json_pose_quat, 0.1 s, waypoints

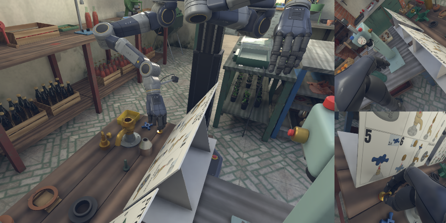R 445 -47 42, 0 0 -100, 77 64 0, 4, tips 16 36 124, 24 55 125, 6 56 125, -10 40 66, -22 39 59. L 422 293 374, 0 0 -100, -100 0 0, 96, tips 15 12 123, 21 -106 124, 4 -106 125, -13 -107 122, -28 -104 102. Base. Camera 1022 224 546, -76 -32 -56, -41 91 4
{"right": {"position": [0.445, -0.047, 0.042], "rotation": [0.003, -0.422, -0.907, -0.001], "gripper": 0.004, "thumb": [0.016, 0.036, 0.124], "index": [0.024, 0.055, 0.125], "middle": [0.006, 0.056, 0.125], "ring": [-0.010, 0.040, 0.066], "little": [-0.022, 0.039, 0.059]}, "left": {"position": [0.422, 0.293, 0.374], "rotation": [0.000, 0.707, -0.707, -0.001], "gripper": 0.096, "thumb": [0.015, 0.012, 0.123], "index": [0.021, -0.106, 0.124], "middle": [0.004, -0.106, 0.125], "ring": [-0.013, -0.107, 0.122], "little": [-0.028, -0.104, 0.102]}, "base": [0.000, 0.000, 0.000]}

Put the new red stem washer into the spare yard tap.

{"right": {"position": [0.445, -0.047, 0.041], "rotation": [0.000, -0.422, -0.906, -0.001], "gripper": 0.000, "thumb": [0.016, 0.041, 0.122], "index": [0.023, 0.053, 0.125], "middle": [0.006, 0.052, 0.123], "ring": [-0.010, 0.040, 0.063], "little": [-0.021, 0.039, 0.056]}, "base": [0.000, 0.000, -0.001]}
